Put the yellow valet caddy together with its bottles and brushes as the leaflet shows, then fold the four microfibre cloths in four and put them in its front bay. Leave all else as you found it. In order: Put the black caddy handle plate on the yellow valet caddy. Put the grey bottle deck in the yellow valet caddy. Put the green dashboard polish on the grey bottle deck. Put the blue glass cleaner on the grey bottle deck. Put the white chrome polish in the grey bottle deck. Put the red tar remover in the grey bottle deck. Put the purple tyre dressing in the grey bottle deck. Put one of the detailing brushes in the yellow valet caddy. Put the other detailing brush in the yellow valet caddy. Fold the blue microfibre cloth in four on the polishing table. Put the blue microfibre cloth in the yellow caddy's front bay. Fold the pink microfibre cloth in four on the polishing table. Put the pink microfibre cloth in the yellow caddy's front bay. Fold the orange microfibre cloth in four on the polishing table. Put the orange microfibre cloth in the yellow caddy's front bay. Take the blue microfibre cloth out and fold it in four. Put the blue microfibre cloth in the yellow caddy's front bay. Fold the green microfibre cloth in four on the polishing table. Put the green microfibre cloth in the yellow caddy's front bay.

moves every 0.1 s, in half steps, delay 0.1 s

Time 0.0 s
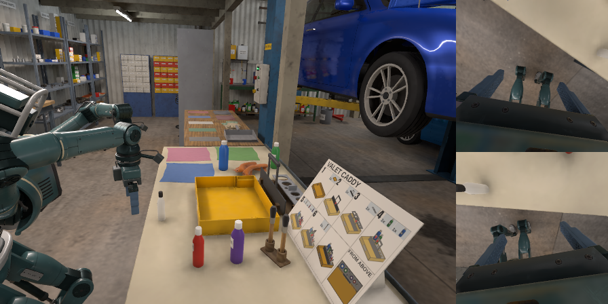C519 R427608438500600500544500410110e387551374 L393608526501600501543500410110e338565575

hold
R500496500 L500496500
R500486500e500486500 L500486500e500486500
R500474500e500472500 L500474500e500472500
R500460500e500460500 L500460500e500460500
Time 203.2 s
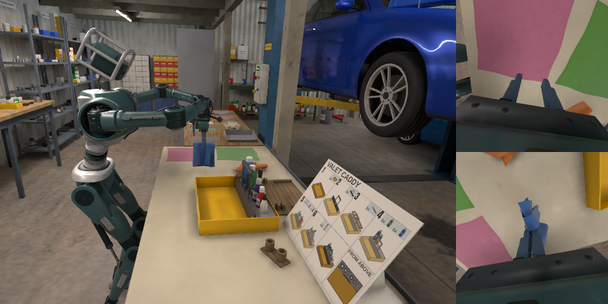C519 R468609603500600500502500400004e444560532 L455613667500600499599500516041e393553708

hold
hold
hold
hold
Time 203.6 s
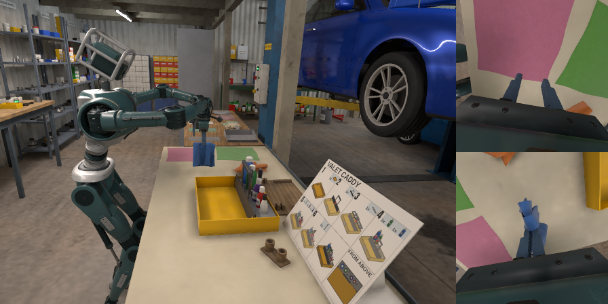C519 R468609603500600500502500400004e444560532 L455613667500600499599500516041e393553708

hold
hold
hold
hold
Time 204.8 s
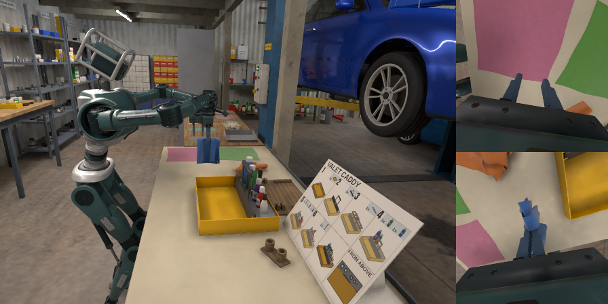C519 R476598584500600501505501400004e442554519 L455613667500600499599500516041e393553708

R525488429498496500500
R525490429
R521492430500498500500
R519496426500498500500
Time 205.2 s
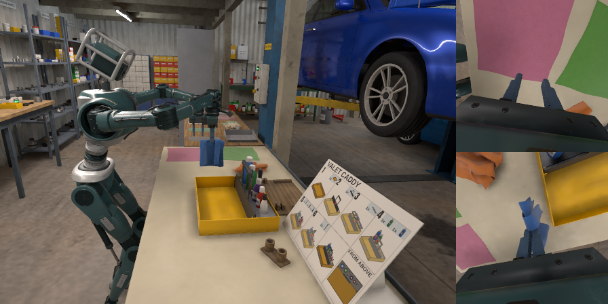C519 R481596569500600500507500400004e440554509 L455613667500600499599500516041e393553708

R515500426
R515502426500498500500
R515500426500498500500e478496456
R517500424500498500500
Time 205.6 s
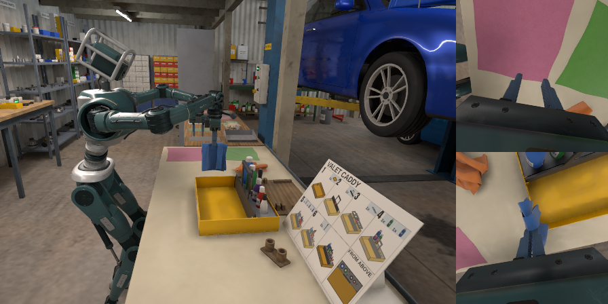C519 R484595554500600500509500400004e436556500 L455614667500600499599500516041e393553708

R517500426500498500500
R515502426498498500500
R515500426498498500500
R515500424500498500500
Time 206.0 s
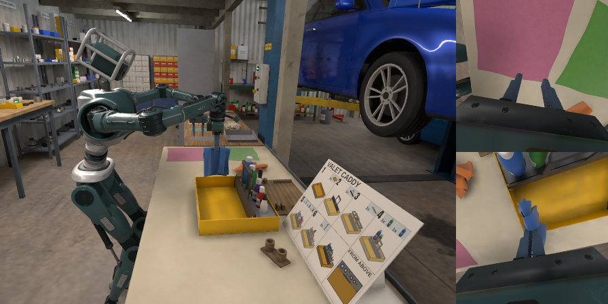C519 R488595538500600500510500401004e432556492 L455614667500600499599500516041e393553708

R517500424500498500500
R517500424500498500500
R515500426500498500500
R515500426500496498500
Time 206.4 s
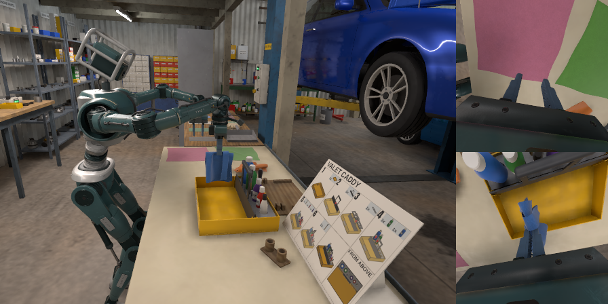C519 R491595523500600500512500401004e428557486 L455614667500600499599500516041e393553708

R515500426e484494481
R517500426
R517498426498498500500
R515500426
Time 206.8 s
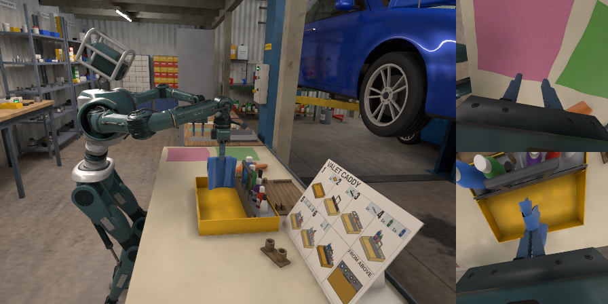C519 R494595507501600501514500401004e425557483 L455613667500600499599500516041e393553708

R515500424500498500500
R515502424500498500500
R515506426
R513512428
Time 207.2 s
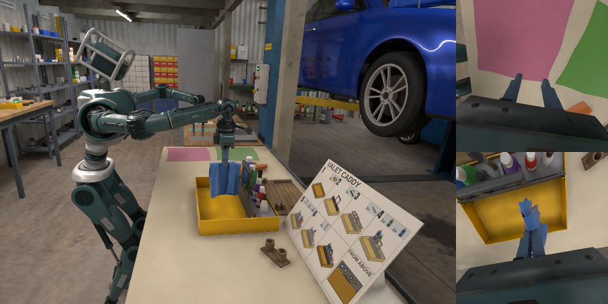C519 R497596491500600500515500401004e424557482 L455613667500600499599500516041e393553708

R513516426
R511520429
R510534441
R510552455
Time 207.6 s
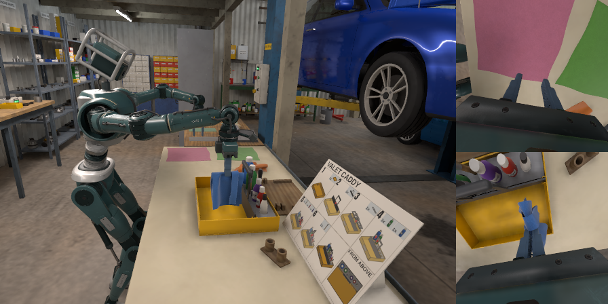C519 R499600477500600501515501401004e426558484 L455613667500600499599500516041e393553708

R505566471
R503568488e495524494
R502544498e491512495
R500516500
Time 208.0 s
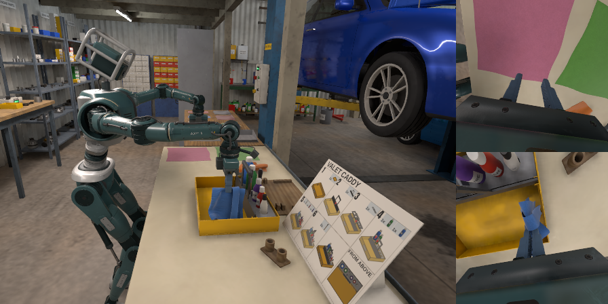C519 R500613472500600500516500401004e427562484 L455613667500600499599500516041e393553708

hold
hold
hold
hold
